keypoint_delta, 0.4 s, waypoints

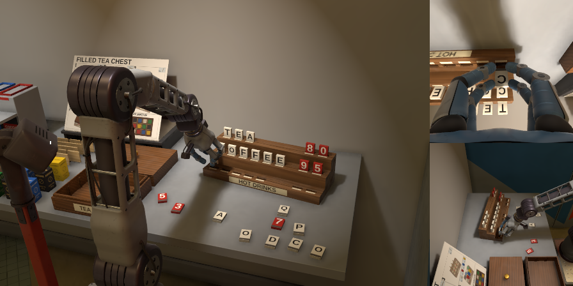R -53 651 1230, 25 86 44, -86 -1 51, 15, tips 18 -16 146, 18 15 146, -18 20 147, -18 -20 147. Base. Camera 1510, -2 44 90, 100 6 0

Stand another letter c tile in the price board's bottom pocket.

R501505501503501498495501502i500500500m500495499r500505499 B500500500
